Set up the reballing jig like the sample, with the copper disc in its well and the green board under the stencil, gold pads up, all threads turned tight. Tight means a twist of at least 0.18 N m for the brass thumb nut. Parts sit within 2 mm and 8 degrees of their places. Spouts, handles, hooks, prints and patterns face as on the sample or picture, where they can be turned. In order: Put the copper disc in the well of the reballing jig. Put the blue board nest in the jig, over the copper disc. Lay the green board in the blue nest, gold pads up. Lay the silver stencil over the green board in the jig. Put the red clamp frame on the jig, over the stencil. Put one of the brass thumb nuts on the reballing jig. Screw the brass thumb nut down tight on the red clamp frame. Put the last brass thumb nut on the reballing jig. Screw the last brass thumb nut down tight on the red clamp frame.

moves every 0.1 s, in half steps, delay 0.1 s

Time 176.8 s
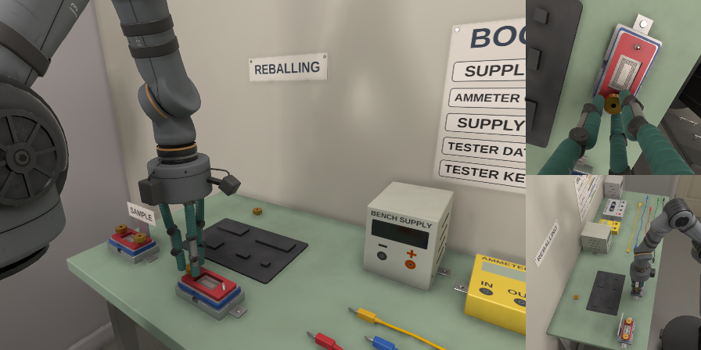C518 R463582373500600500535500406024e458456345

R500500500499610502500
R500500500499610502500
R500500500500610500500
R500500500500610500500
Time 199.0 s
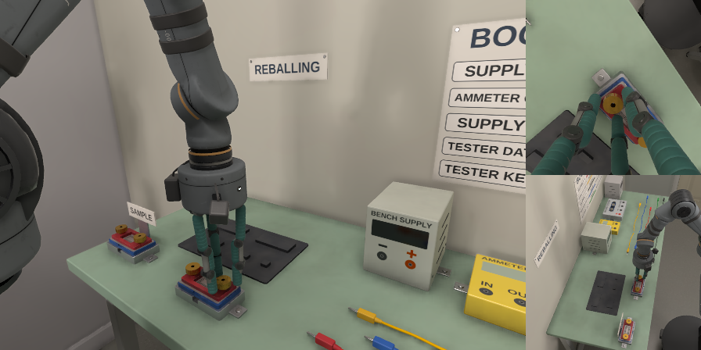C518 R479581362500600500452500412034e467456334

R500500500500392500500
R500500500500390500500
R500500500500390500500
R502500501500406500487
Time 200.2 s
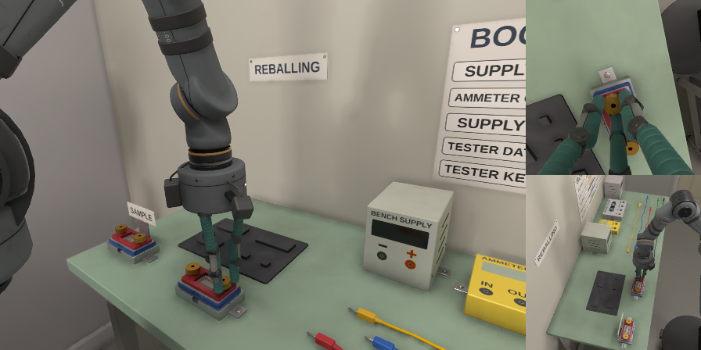C518 R479581362500600500466500406024e467456333

R500498500502610501500
R500498500502610501500
R500498500499610502500
R499498502499608502500
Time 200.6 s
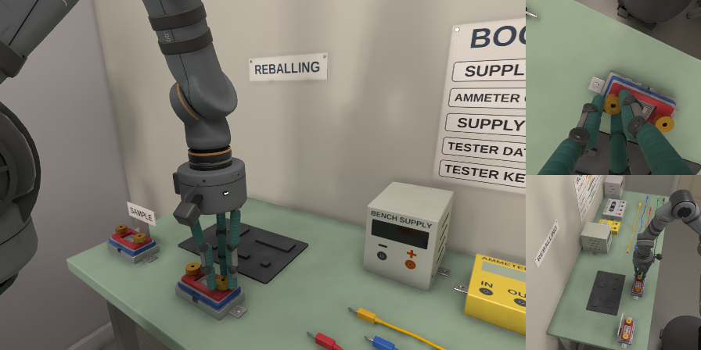C518 R479581362500600500407500462024e467456334

R497498501502608501500
R497498501502610501500
R497498501500610500500
R497498501500608500500
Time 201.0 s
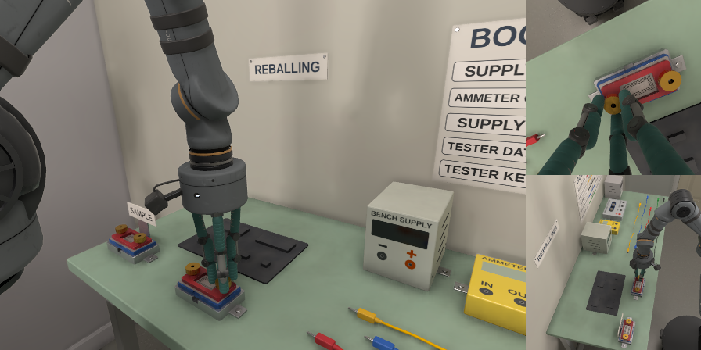C518 R479581362500600500410500543024e467456334

R497498501502608501500
R497498501502610501500e499500496
R497498501502610501500
R497498501502608501500
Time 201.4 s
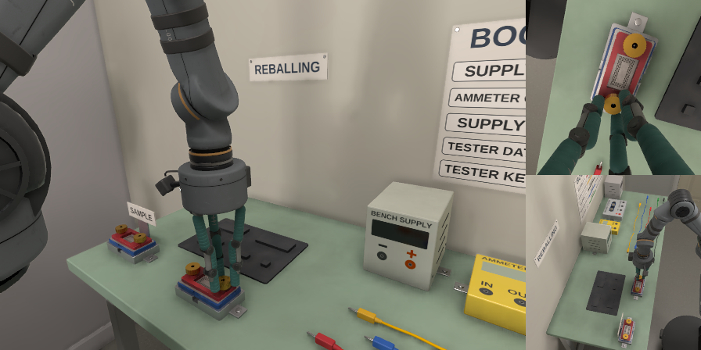C518 R479581361500600500471500596024e467455335

R499498504500608500500
R499498504500608500500
R499498504502610501500
R499498504502610501500e499500496
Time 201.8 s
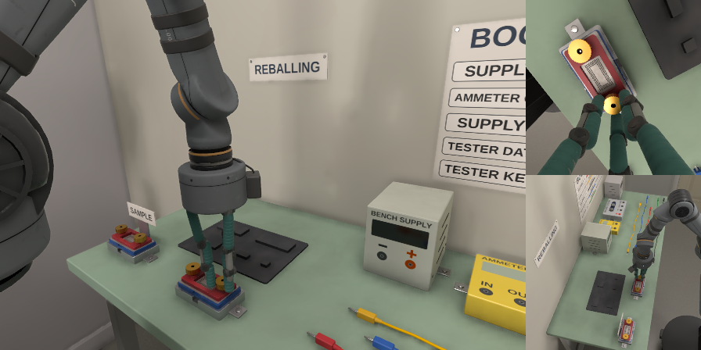C518 R479581361500600499550501586024e468455336

R499498504500608500500
R499498504502608501500
R499498504502610501500
R499498504500602500500
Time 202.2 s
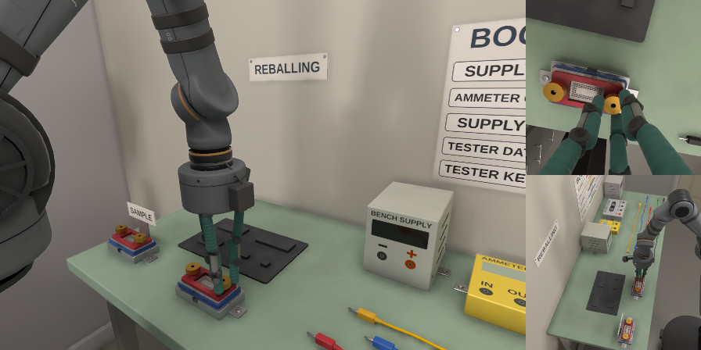C518 R479581361500600500598500521024e468455336

R499498502500562500500
R499498502500522500500
hold
hold
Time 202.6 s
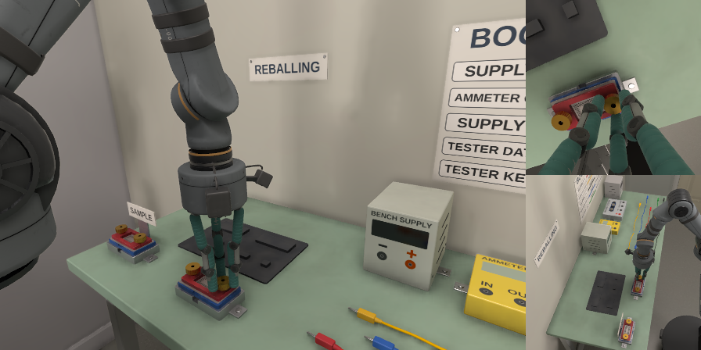C518 R479581361500600500596500472024e468455337

R499498502500452500510
R499498502500406500500
R499498502500390500500
R500500500500390500500
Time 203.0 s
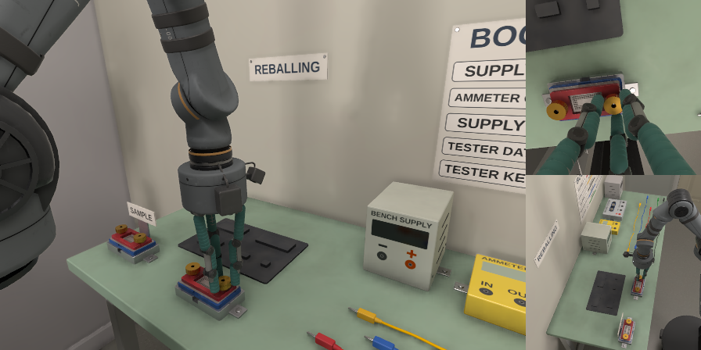C518 R479581362500600500600500506029e468455336

R500500500500392500500
R501500498500392500500e500504489
R501500498500390500500
R501500498500390500500
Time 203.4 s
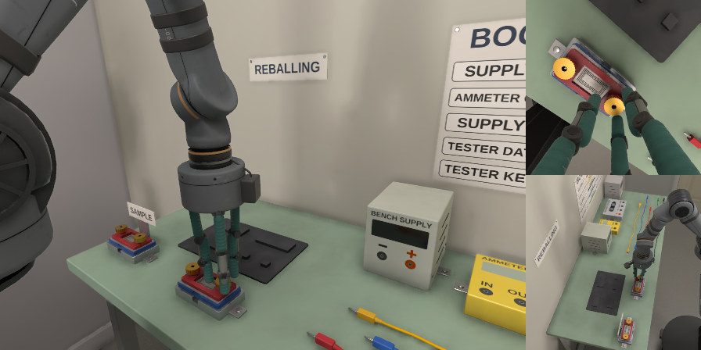C518 R479581362500600500563500578034e467455335

R499500502500392500500
R499500502500392500500
R500500500500390500500
R501500498500390500500
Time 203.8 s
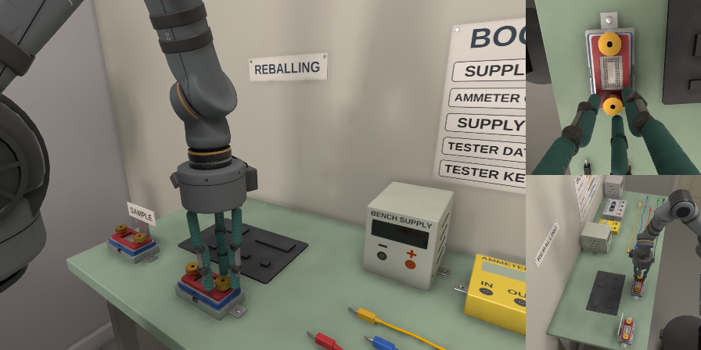C518 R479581362500600500485500599034e467455335

R500500500500392500500
R500500500500392500500
R500500500500390500500
R500500500498390499500
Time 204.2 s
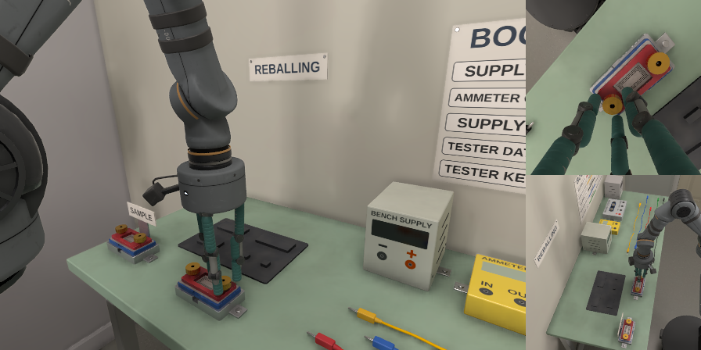C518 R479581362500600500417500556034e467455334

R500500500498390499500
R500500500500390500500
R502500501500392500500e500504489
R500500500500392500500
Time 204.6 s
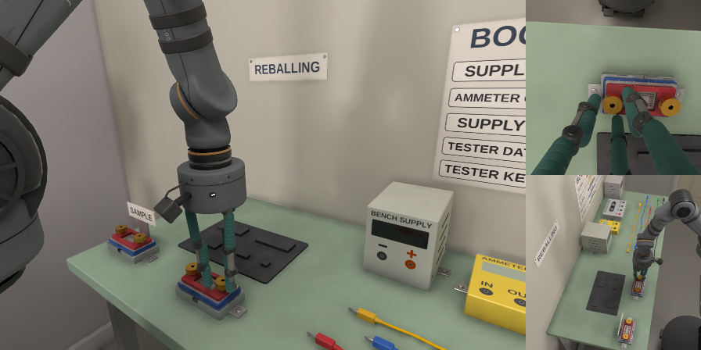C518 R479581362500600500403500476034e467455334

R499500497500390500500
R500500500500390500500
R502500501498392499500
R502500501500392500500
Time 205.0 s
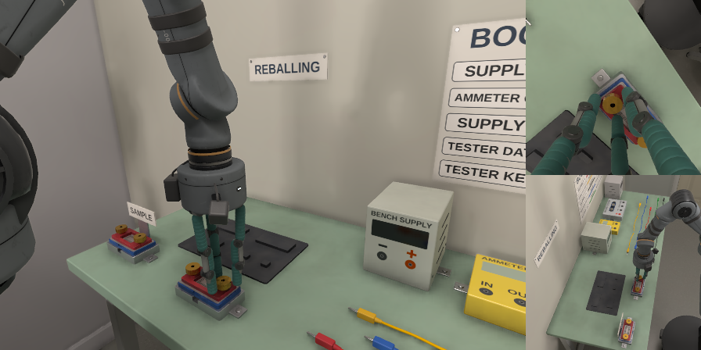C518 R478581362500600500452500412034e467456333

R500500500500390500500
R500500500501390498500
R500500500501392498500
R500500500500406500486
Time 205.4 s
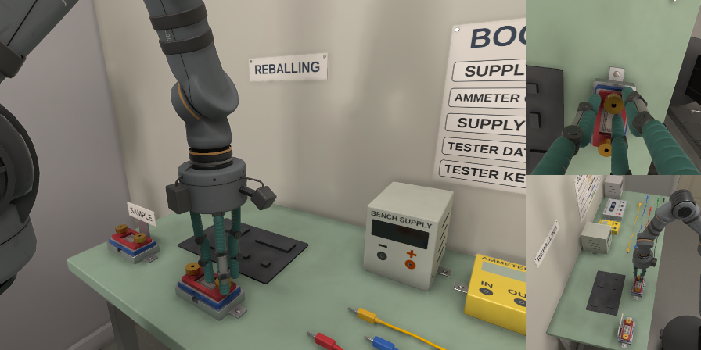C518 R479581362500600500533500405034e467456333

R500500500500482500500
R500500500500566500500
R500500500500604500500
R499500502500610500500e498502495
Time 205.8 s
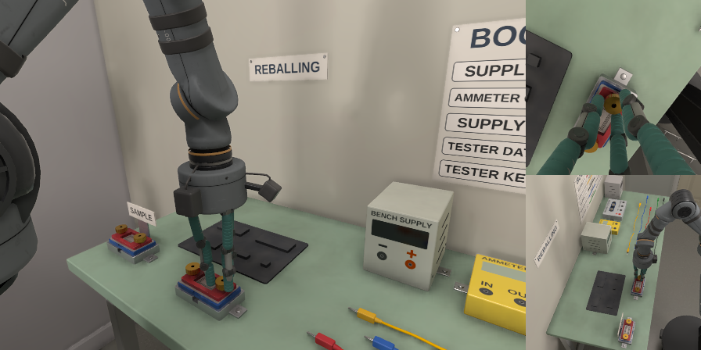C518 R479581362500600500546500411025e467456333

R499500502499610502500
R499500502499610502500
R499500502500608500500
R499500502500608500500
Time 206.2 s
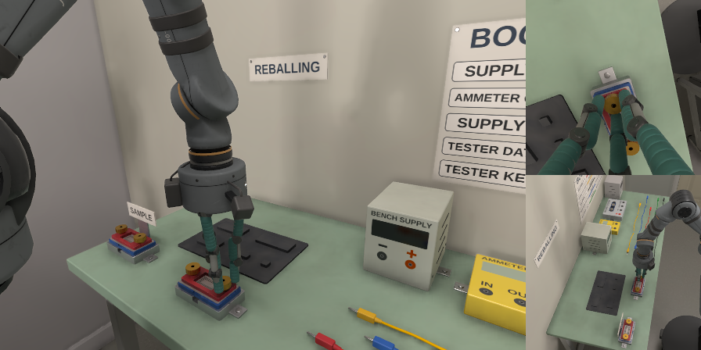C518 R479581362500600500465500406024e467456333

R499500502502610501500
R499500502502610501500
R499500502502610501500
R497500501502610501500
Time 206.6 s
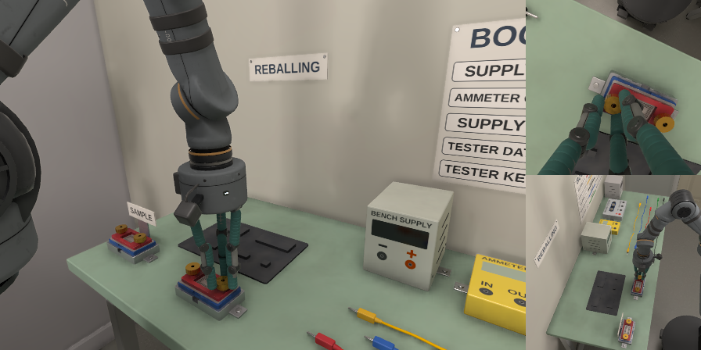C518 R479581362500600500408500462024e467456334

R499500502502610501500
R499498502502608501500
R499498502502608501500
R499498502502610501500e501502498
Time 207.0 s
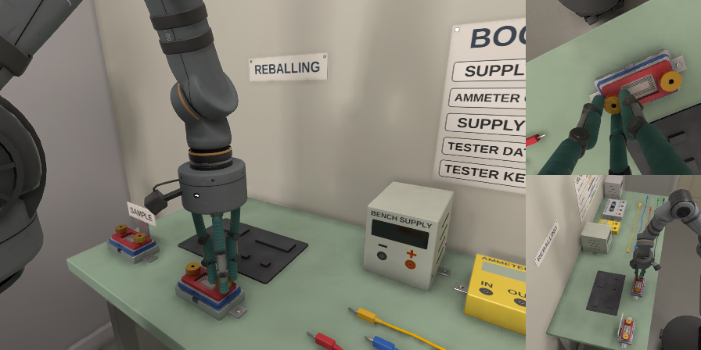C518 R479581361500600500409500542024e467456335

R499498502502610501500
R499498502502610501500
R499498502502610501500
R499498502500608500500
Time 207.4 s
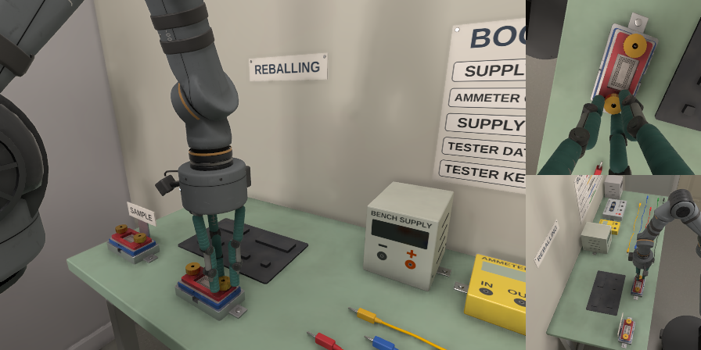C518 R479581361500600500471500596024e468455335

R499498502500608500500e499500497
R499498502500610500500
R499498502500610500500
R499498502500610500500
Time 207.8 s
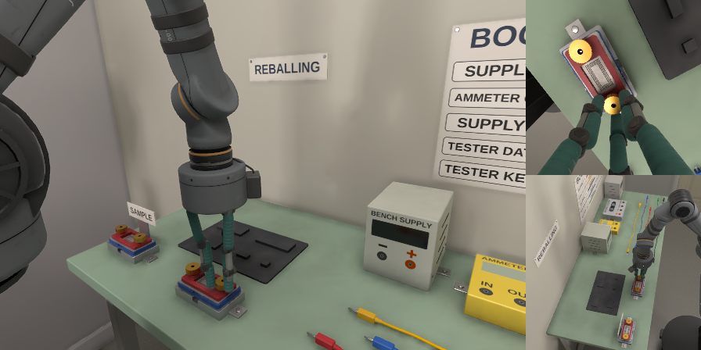C518 R479581361500600500551501586024e468455335

R499498502500608500500
R499498502500608500500
R499498502500610500500
R499498502500602500500
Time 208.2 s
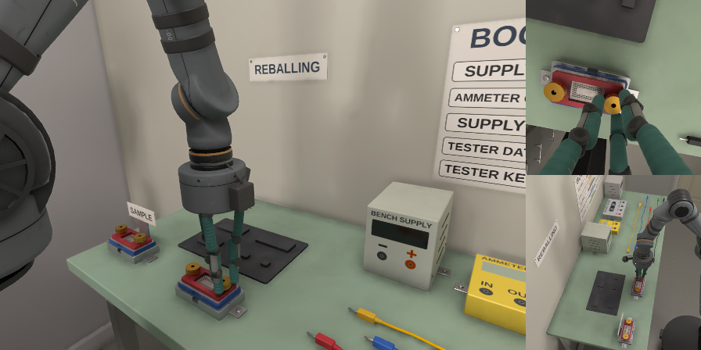C518 R479581361499600500598501521024e468455336

R499498502500564500500
hold
hold
hold
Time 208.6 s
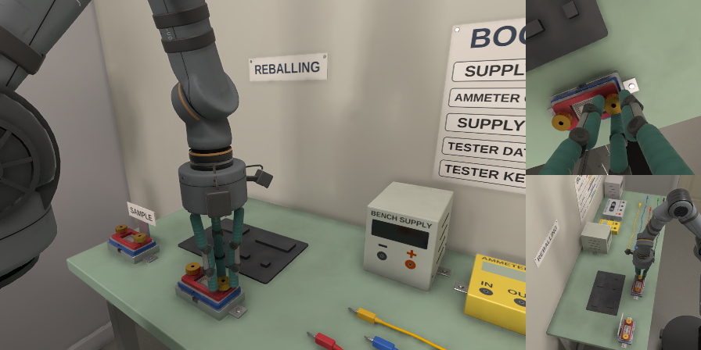C518 R479581362499600500596500472024e468455337

R499498502501454498510
R499498502501408498500e496504488
R500498500500390500500
R501500496499388502500
